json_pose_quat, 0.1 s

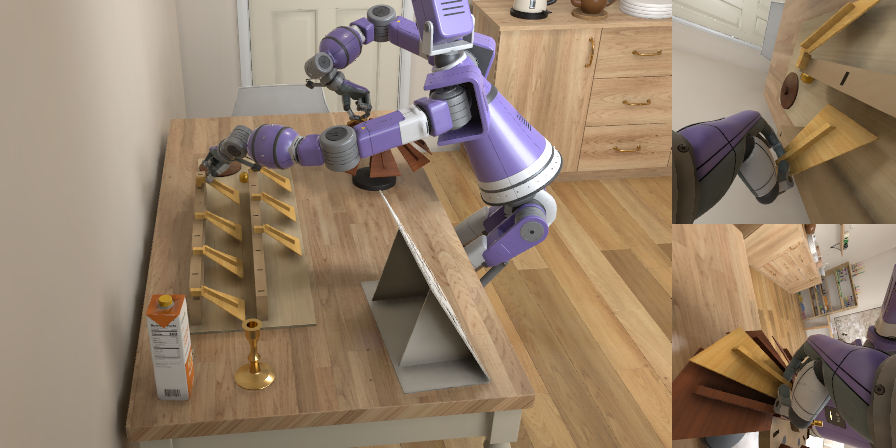R 360 -135 177, -40 38 -83, -67 -74 -2, 0, tips 18 36 106, 19 56 108, 7 45 63, -10 43 56. L 756 222 106, 60 17 -78, -26 96 0, 0, tips 17 -36 106, 19 -55 108, 7 -45 64, -10 -42 56. Base. Camera -2 2157 1147, 16 -85 -50, -98 -19 1
{"right": {"position": [0.360, -0.135, 0.177], "rotation": [0.111, -0.894, 0.343, 0.266], "gripper": 0.000, "thumb": [0.018, 0.036, 0.106], "index": [0.019, 0.056, 0.108], "middle": [0.007, 0.045, 0.063], "ring": [-0.010, 0.043, 0.056]}, "left": {"position": [0.756, 0.222, 0.106], "rotation": [0.325, -0.125, 0.936, 0.046], "gripper": 0.000, "thumb": [0.017, -0.036, 0.106], "index": [0.019, -0.055, 0.108], "middle": [0.007, -0.045, 0.064], "ring": [-0.010, -0.042, 0.056]}, "base": [0.000, 0.000, 0.000]}

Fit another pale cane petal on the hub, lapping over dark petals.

{"right": {"position": [0.360, -0.135, 0.178], "gripper": 0.003, "thumb": [0.018, 0.033, 0.106], "index": [0.019, 0.058, 0.108], "middle": [0.007, 0.045, 0.062], "ring": [-0.010, 0.044, 0.056]}, "left": {"position": [0.753, 0.219, 0.144], "rotation": [0.326, -0.110, 0.938, 0.041], "thumb": [0.020, -0.054, 0.096], "index": [0.022, -0.039, 0.097]}}
